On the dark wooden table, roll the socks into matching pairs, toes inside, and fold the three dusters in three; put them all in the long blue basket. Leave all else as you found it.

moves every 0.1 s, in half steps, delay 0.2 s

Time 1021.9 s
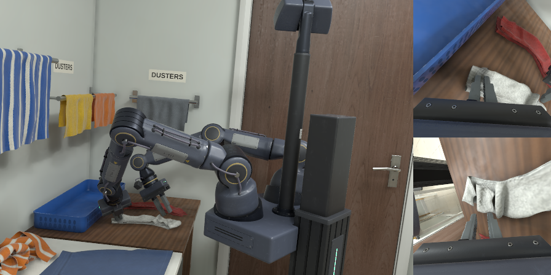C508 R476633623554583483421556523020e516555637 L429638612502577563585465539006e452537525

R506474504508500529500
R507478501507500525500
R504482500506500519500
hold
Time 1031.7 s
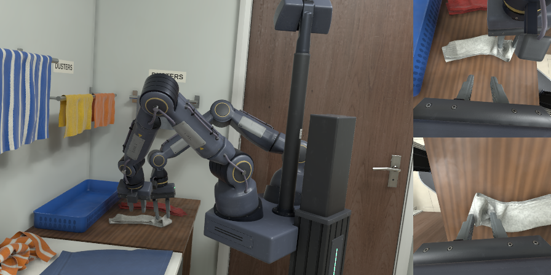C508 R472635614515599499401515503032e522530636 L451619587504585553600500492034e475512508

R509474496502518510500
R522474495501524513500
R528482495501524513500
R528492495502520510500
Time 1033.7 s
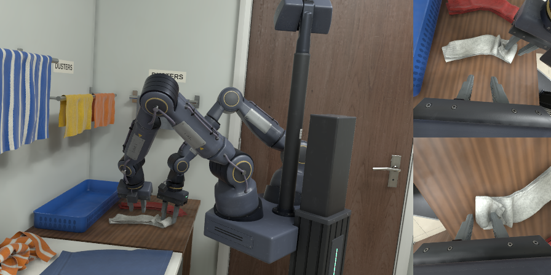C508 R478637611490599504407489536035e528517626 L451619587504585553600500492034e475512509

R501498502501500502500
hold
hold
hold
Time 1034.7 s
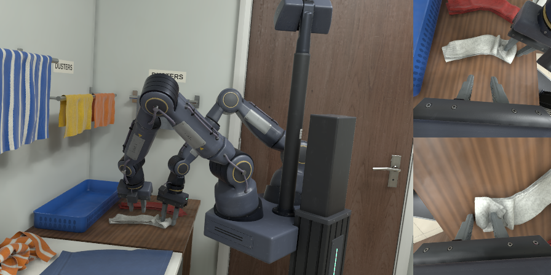C508 R477639611489599505407488536035e528518625 L451619587504585553600500492034e475512509

R503504501
hold
R503502501
hold
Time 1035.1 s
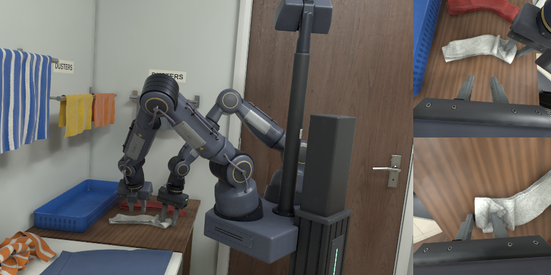C508 R477640612488599505407488536035e527518625 L451619587504585553600500492034e475512509

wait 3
R502502499500500500490
R500502500500500500490
R496502502500500500490
R493502505
R490502507
R489502505
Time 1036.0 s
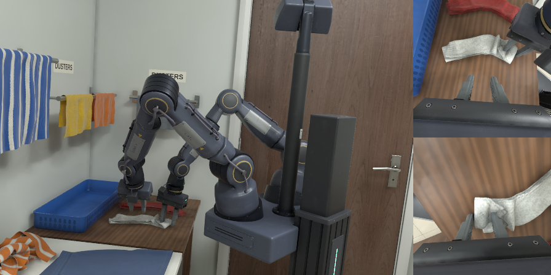C508 R477640612488599505407487536035e527518625 L451619587504585553600500492034e474512509

R493502503499500498490
R497502503499500498490
R501504502500500500490
R504504500500500500492
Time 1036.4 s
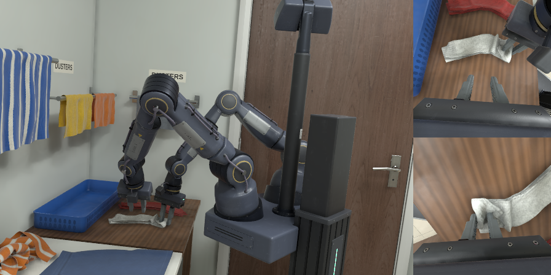C508 R474640613488599505407487536020e526519626 L451619587504585553600500492034e474512509

R506504499501500497494
hold
hold
R504496500498500496500
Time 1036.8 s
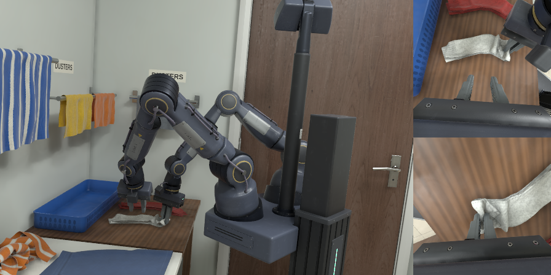C508 R474640613489599505407488536006e526520626 L451619587504585553600500492034e474512509

R504492500497500493500
R503486501495500487500
R501480502493498483500
R495476504492496482500
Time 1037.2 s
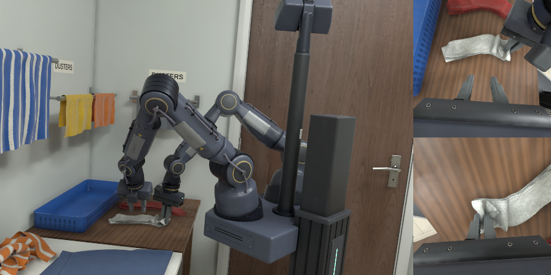C508 R474639613492600504407491536006e526520629 L451619587504585553600500492034e475512509

R491476504491492480500
R488480503491492478500
R486484504492492477500
R484486504493490479500
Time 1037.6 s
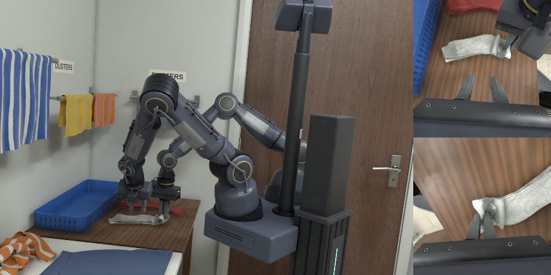C508 R473635614504600499406504533006e525523634 L451619587504585553600500492034e475512509

R484488504494490481500
R486490504495492483500
R493494503496494486500
R499496503
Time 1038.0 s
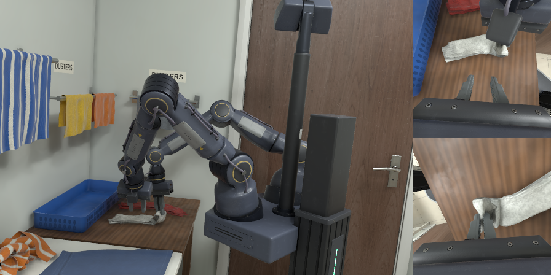C508 R469632614521598494406521525006e521534636 L451619587504585553600500492034e475512508

hold
hold
R502498499
hold
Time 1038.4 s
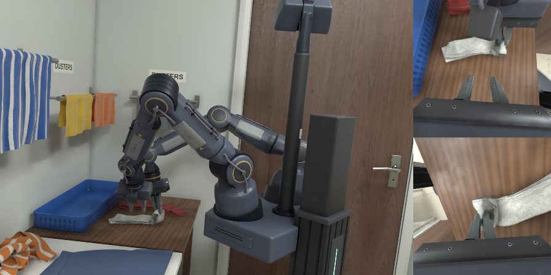C508 R468631615525597493406526523006e520536635 L451619587504585553600500492034e475512508

R500498500
R498500501501498497500
R494500502499496494500
R486498504499494492500
R483498505498494490500
R480500504498492490500
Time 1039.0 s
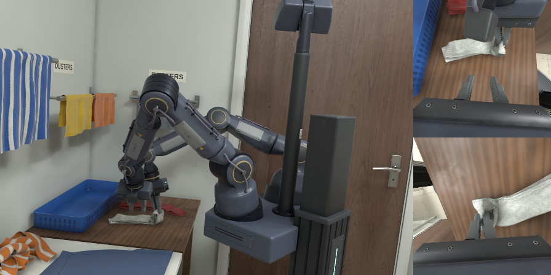C508 R467631615527596494407528522006e519538634 L451619587504585553600500492034e475512508

R480502504499492492500
R480504504500492496500
R480506504501490497500
R479510502500490500500
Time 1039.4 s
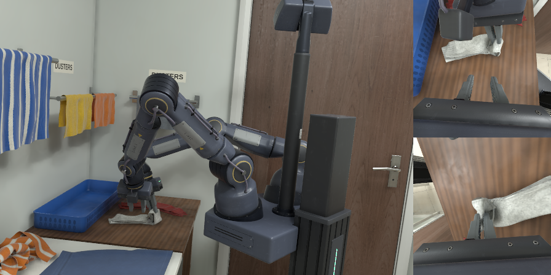C508 R462632616534594494408534517006e516549630 L451619587504585553600500492034e475512509

R481510502501490502500
R487508501501492502500
R492506501501494502500
hold
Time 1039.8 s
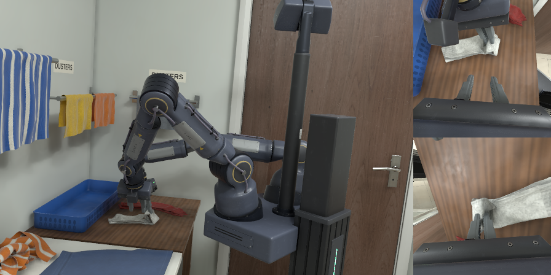C508 R458633617535594496407535511006e514561625 L451619587504585553600500492034e475512509

hold
hold
hold
hold
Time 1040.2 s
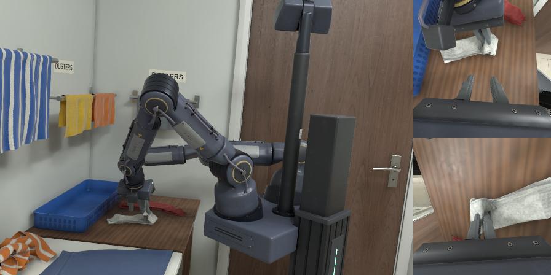C508 R456634617534594497407535509006e514568621 L451619587504585553600500492034e475512509

hold
R511496500498498501500
R520492500
R533482501498498501500
R546480500500496500500
R552482500498496496490
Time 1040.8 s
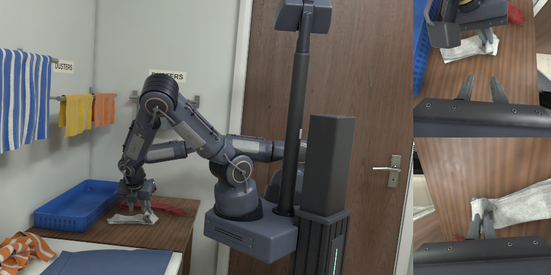C508 R459633617534594497406535508006e514556627 L451619587504585553600500492034e475512509

R557486502499496492500
R557490502498496486500
R560492503499494483500
R560496503498494481500
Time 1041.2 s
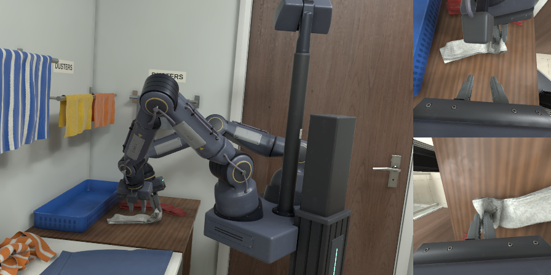C508 R468630617537593497407537505006e517545632 L451619587504585553600500492034e475512508

R558496503499496483500
R556496504499496483500
R554498505500494485500
R545498503501496487500
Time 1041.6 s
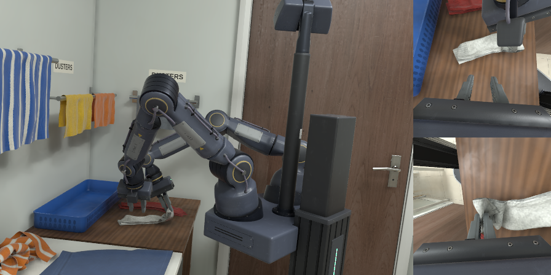C508 R481630618550587498413550502005e518540635 L451619587504585553600500492034e475512508

R533498501501498491500
R517498499500498496500
hold
hold
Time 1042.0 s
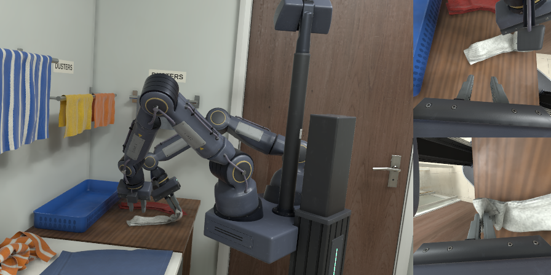C508 R487630618555583500417555500005e519538636 L451619587504585553600500492034e475512508

R503500501
R503498501
R496490500500500504500
R484478498499498509500
R465460495499498518500
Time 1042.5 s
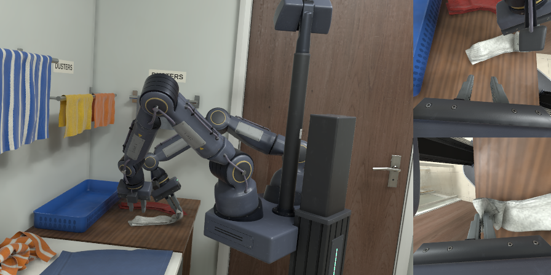C508 R488630618555583500417555500005e519538636 L451619587504585553600500492034e475512508

R452444494499496524500
R446434495500496530500
R440432493499496533500
R440434491499496533500
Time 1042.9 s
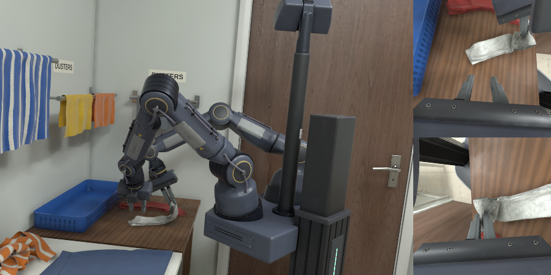C508 R480621617544590501410544498005e521533635 L451619587504585553600500492034e475512508

R440436491498496531500
R437432490499496533500
R437434490497496534500
R436434488497498534500
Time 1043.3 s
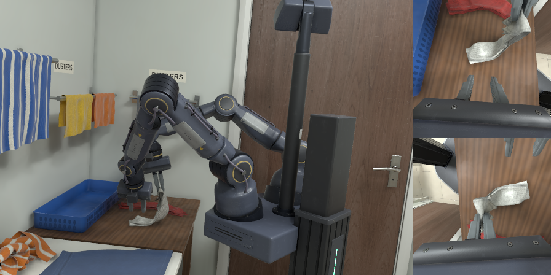C508 R467608616523597501403523495005e525524634 L451619587504585553600500492034e475512508

R437432490496498532500
R439432489498498531500
R441432488498498531500
R441430488497498529500
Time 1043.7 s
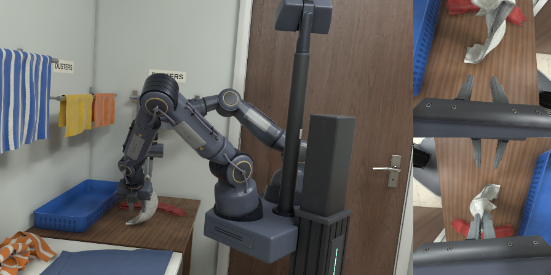C508 R452593613498600499400498493005e528518632 L451619587504585553600500492034e475512508

R446436490498498527500
R458450494499498522500
R474466496500498515500
R488480498
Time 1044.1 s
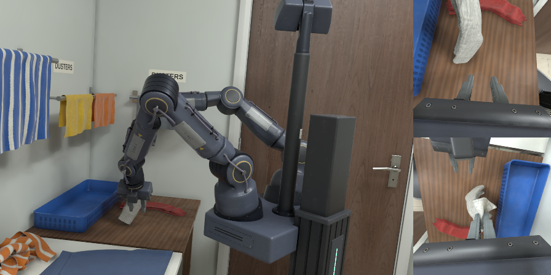C508 R441580611480598498402479492005e529516630 L451619587504585553600500492034e475512509

R497492499499500503500
hold
hold
R504498500501500502500
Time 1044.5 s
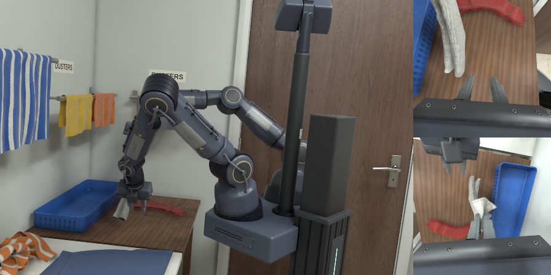C508 R438578611477597498403476491005e529516630 L451619587504585553600500492034e475512509

hold
hold
R503500501
hold
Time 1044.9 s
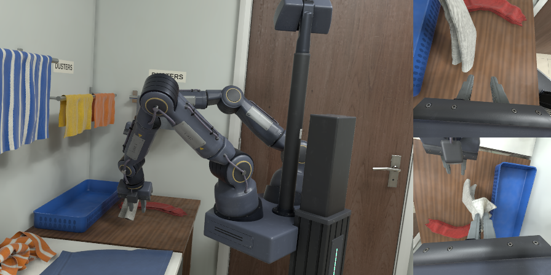C508 R439578611476597498403476491005e529516630 L451619587504585553600500492034e475512508

hold
hold
hold
hold
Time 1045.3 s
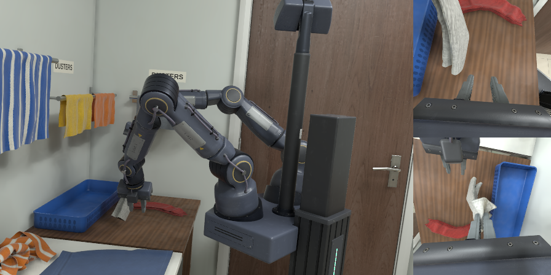C508 R439578611476597498403476491005e529516630 L451619587504585553600500492034e475512509

hold
hold
hold
hold
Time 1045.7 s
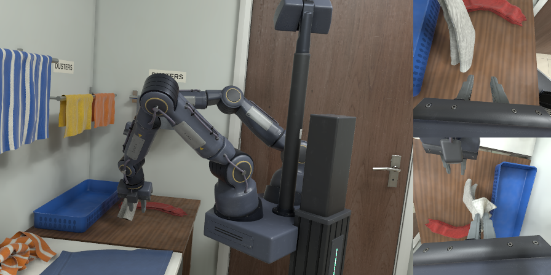C508 R439578611476597498403476491005e529516630 L451619587504585553600500492034e475512509

hold
hold
hold
hold
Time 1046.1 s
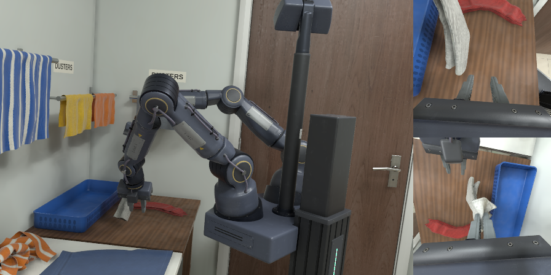C508 R439578611476597498403476491005e529516630 L451619587504585553600500492034e475512509

hold
hold
hold
hold
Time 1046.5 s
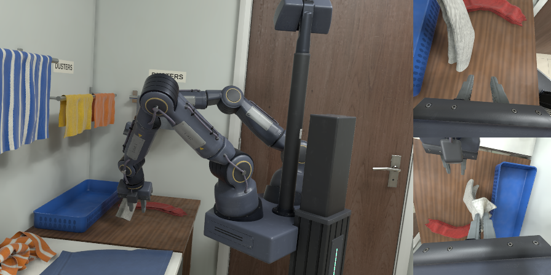C508 R439578611476597498403476491005e529516630 L451619587504585553600500492034e475512509

hold
hold
hold
hold
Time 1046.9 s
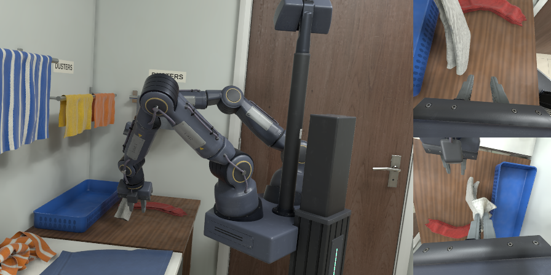C508 R439578611476597498403476491005e529516630 L451619587504585553600500492034e475512509

hold
hold
hold
hold
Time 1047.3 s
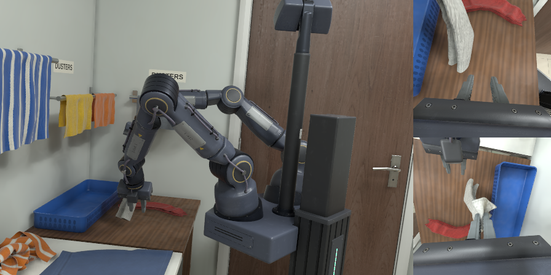C508 R439578611476597498403476491005e529516630 L451619587504585553600500492034e475512509

hold
hold
hold
hold
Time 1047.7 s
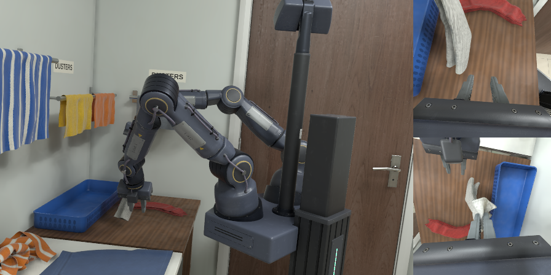C508 R439578611476597498403476491005e529516630 L451619587504585553600500492034e475512509

hold
R510506502499500498500
R517516504500498496500
R530530509501496493500
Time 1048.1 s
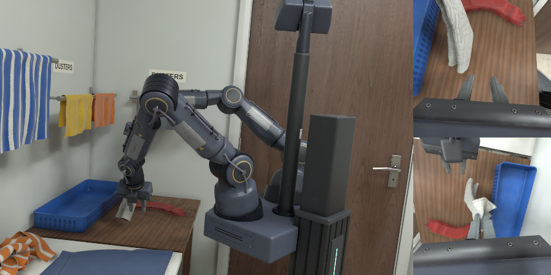C508 R439579611477597498403476491005e529516630 L451619587504585553600500492034e475512509

R540542511502494490500
R550550516503496486500
R553552517501498482500
R555552518502500480500
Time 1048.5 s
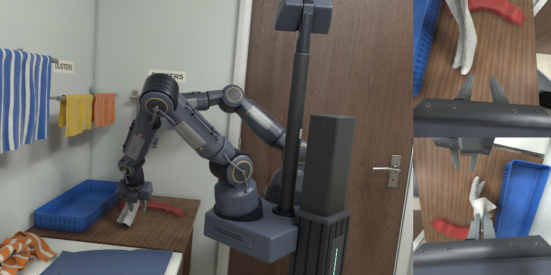C508 R446587613484599498402484488005e531515633 L451619587504585553600500492034e475512508

R555550516502500480500
R555550516502500480500
R556552515502500480500
R556552513503502477500
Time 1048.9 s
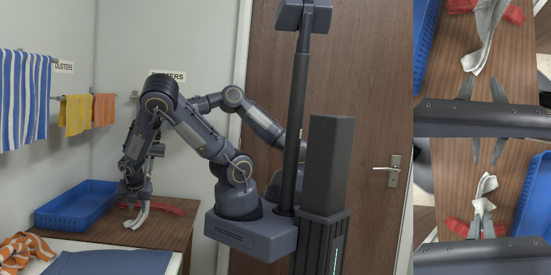C508 R455597616496600500401496488005e531515636 L451619587504585553600500492034e475512508

R557552512504506474500
R555552511503508472500
R556552509503508471500
R554552505501510471500
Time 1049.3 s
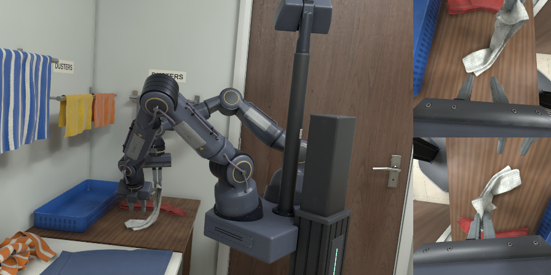C508 R467609619515599502402515492005e528519637 L451619587504585553600500492034e475512508

R554550499501510471500
R551548491500512470500
R551548487502514469500
R549544483500514470500
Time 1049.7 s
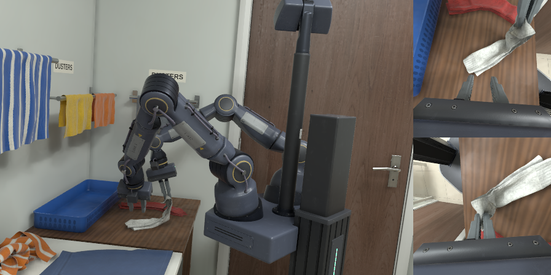C508 R477618619533594501406533497005e525525637 L451619587504585553600500492034e475512508

R548538480499512472500
R539528484500510478500
R526518489500506485500
R515508494
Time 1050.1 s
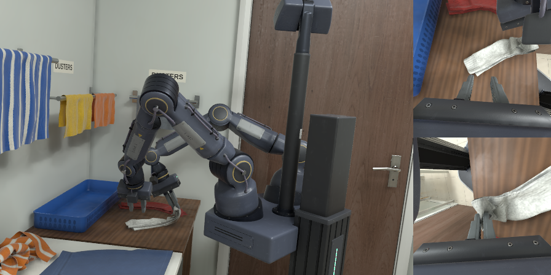C508 R487628615553585496415553506005e520536636 L451619587504585553600500492034e475512508

hold
hold
hold
R498500501499500498500
R494502501498498496500
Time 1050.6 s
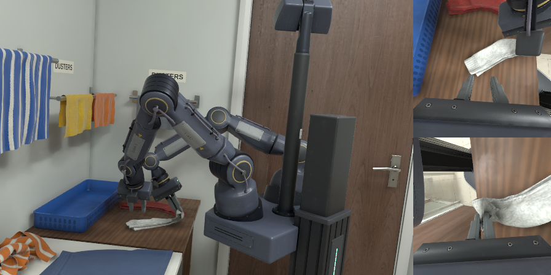C508 R488629614555583496417556507005e519537635 L451619587504585553600500492034e475512508

R487504501499496494500
R483504501499496494500
R482504503500496496500
R482506503500494496500
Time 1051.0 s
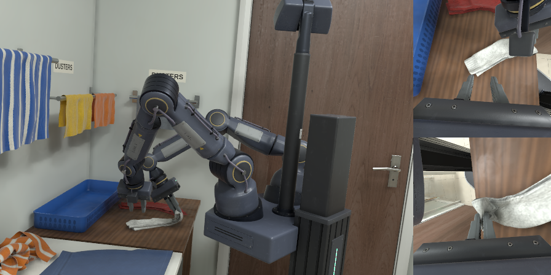C508 R487629615557582496418558506005e518541634 L451619587504585553600500492034e475512508

R483508501499492498500
R483510501500490500500
R481508502501490502500
R480508500500492504500
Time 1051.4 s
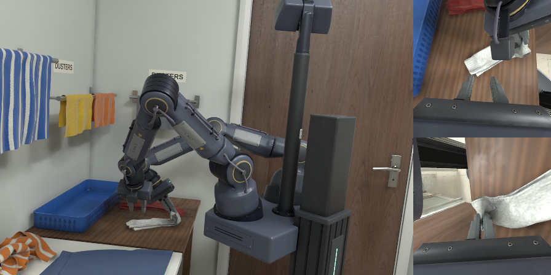C508 R482631615560580498420560502005e515550630 L451619587504585553600500492034e475512509

R482508499500492504500
R482510499501490506500
R480510498501490506500
R480508498499488507500
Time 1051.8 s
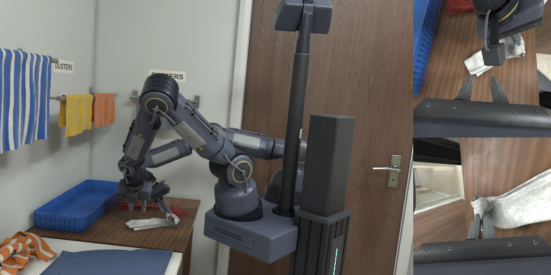C508 R477633615558581502419558497005e514555626 L451619587504585553600500492034e475512509

R484506498498490505500
R491504499500494504500
R497502499501496502500
R500500500
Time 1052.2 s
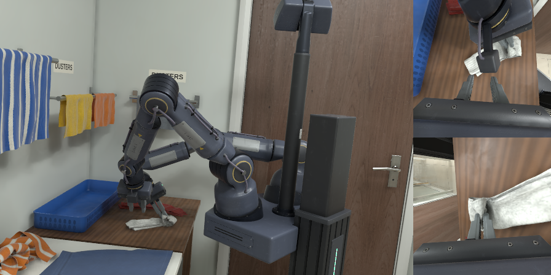C508 R473635615555584506417555490005e514558623 L451619587504585553600500492034e475512509

hold
hold
R495502498498500512539
R486504497497500523500
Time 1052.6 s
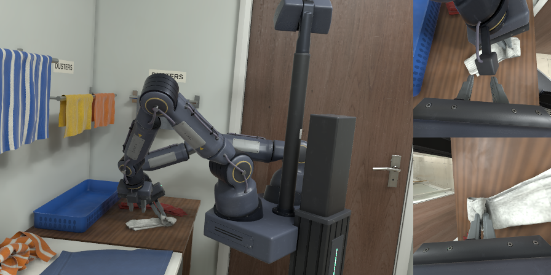C508 R473635615554584507417554490005e514559623 L451619587504585553600500492034e475512509

R480502498496502532500
R480502498495500535500
R481498497495500535500
R484496498495500535500
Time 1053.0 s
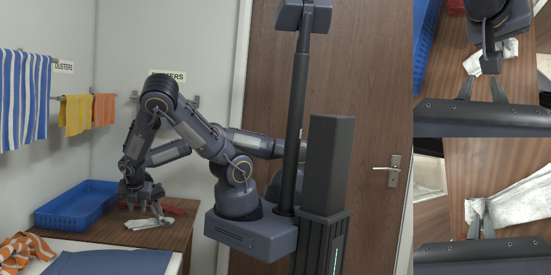C508 R470636614543590505410543489012e515551626 L451619587504585553600500492034e475512509

R488492498495500530500
R496488500496500526500
R499476498495500524500
R502464499496500521500
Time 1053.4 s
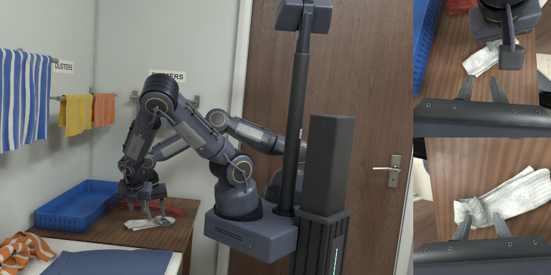C508 R466636614520598503403521488044e519538631 L451619587504585553600500492034e475512508

R505450502498500520500
R510446502499500518500
R509462501498500512500
R506486499
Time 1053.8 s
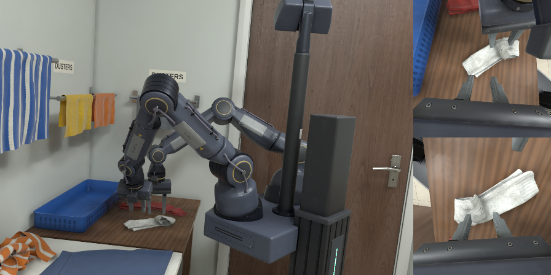C508 R466628614503600500401503488044e526523636 L451619587504585553600500492034e475512508

hold
hold
R507496506498504501500 L508498503496502502496
R511492515496506502500 L514498507494502501500
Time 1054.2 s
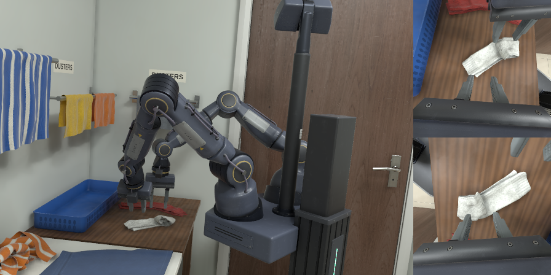C508 R467625614500600500401500488044e527521636 L451619587504585553600500492034e475512508

R520486531494512501500 L526498515489502500500
R529482542491518499500 L535498522486500502500
R535478550489524500500 L542496528481500502500
R536478554487526501500 L546498531479500502500
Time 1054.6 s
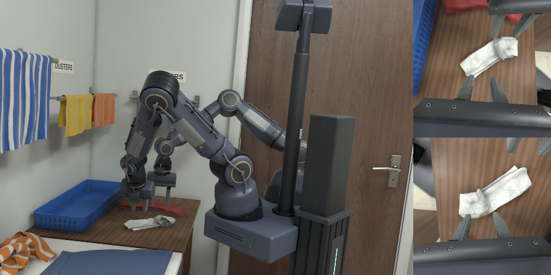C508 R468624617499600497400499492044e529519639 L454620588504587549600500491030e474509513

R535482550489524505500 L544502531479502502500
R536484548489526509500 L545506533479502502500
R536486543490526513500 L542508537480500504500
R534488544489526515500 L541508539478500505500
